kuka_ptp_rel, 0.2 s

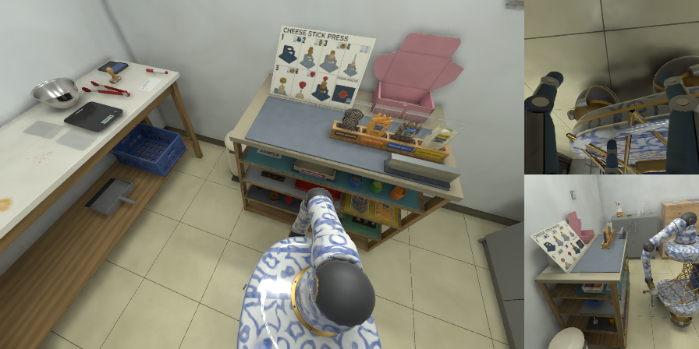R joints 6 115 5 72 -2 11 137, 275 27 246, -30 11 -95, -77 -62 17, 142, tips 0 -82 147, 71 41 147, -75 44 144. Torso joints 423. Base. Camera 12 154 1437, 58 2 -82, 4 -100 0

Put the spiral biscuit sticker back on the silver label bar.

PTP_REL {A1 -1.12, A2 0.06, A3 -0.49, A4 -0.62, A5 -0.62, A6 0.90, A7 -0.87}
SET_middle({middle_x 3.4, middle_y -1.4, middle_z 1.5})
